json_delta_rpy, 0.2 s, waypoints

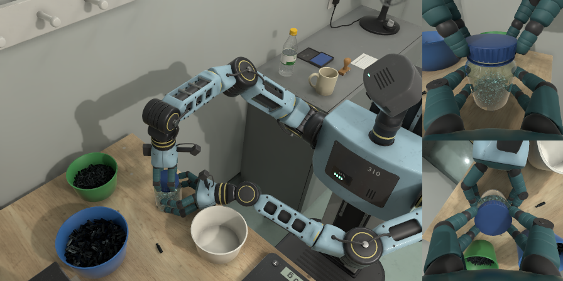R 534 -355 112, 1 0 -100, 72 69 0, 47, tips 18 -31 130, 19 32 131, -19 33 131, -19 -30 130. L 528 -349 45, 57 -80 -21, -81 -58 0, 67, tips 18 39 130, 19 -44 131, -19 -44 131, -19 39 130. Camera 942 192 917, -52 -49 -70, -70 71 2

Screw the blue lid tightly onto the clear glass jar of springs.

{"right": {"rotation": {"roll": 0.0, "pitch": 0.1, "yaw": -2.7}, "thumb": {"thumb_x": 0.0, "thumb_y": -2.1, "thumb_z": 0.0}, "index": {"index_x": 0.0, "index_y": 2.1, "index_z": 0.0}, "middle": {"middle_x": 0.0, "middle_y": 2.1, "middle_z": 0.0}, "ring": {"ring_x": 0.0, "ring_y": -2.0, "ring_z": 0.0}}, "left": {"position": {"x": 1.5, "y": -0.1, "z": 0.0}, "rotation": {"roll": 0.2, "pitch": 0.2, "yaw": 2.4}, "thumb": {"thumb_x": 0.0, "thumb_y": 2.1, "thumb_z": 0.0}, "index": {"index_x": 0.0, "index_y": -2.0, "index_z": 0.0}, "middle": {"middle_x": 0.0, "middle_y": -2.0, "middle_z": 0.0}, "ring": {"ring_x": 0.0, "ring_y": 2.1, "ring_z": 0.0}}}
